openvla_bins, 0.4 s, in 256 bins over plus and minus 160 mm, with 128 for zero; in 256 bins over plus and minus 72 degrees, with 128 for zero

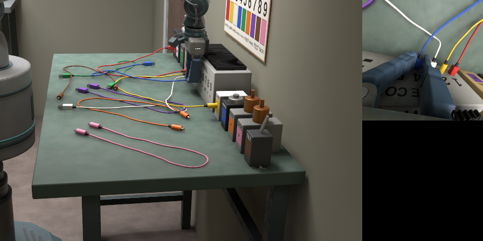R 32 -137 1670, -6 87 49, -18 -50 85, 15. Base. Camera 520, 4 -93 -36

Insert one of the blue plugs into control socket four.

127 127 127 128 128 128 74 128 128 128
